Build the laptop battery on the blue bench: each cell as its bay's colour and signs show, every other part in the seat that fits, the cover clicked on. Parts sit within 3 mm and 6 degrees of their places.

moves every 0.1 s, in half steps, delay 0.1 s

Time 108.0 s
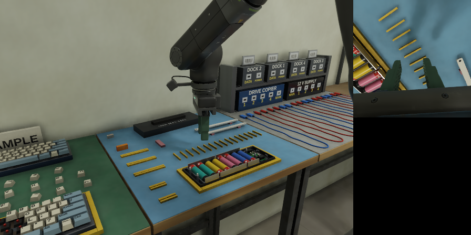C519 R510573411501600500506500600036e543453351

R379498542502560502500
R379500542502562502500
R379502542500562502500
R379504544500558502500
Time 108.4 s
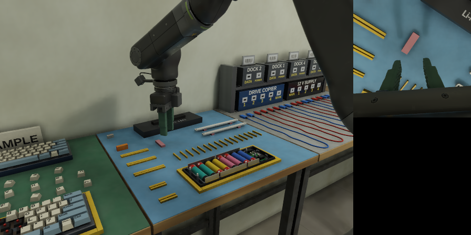C519 R484573421500600500549500587036e528464357

R377508542500552502500
R379512542500542502500
R381512542500530502500
R389510542500516502500
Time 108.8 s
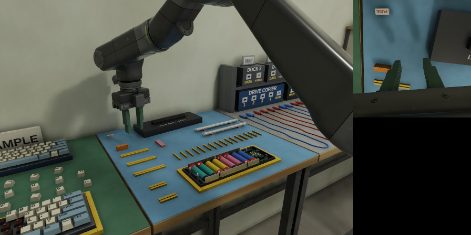C519 R457576430500600499574500568036e513483364

R401508536502508502500
R434504525
R466500513
R488496504
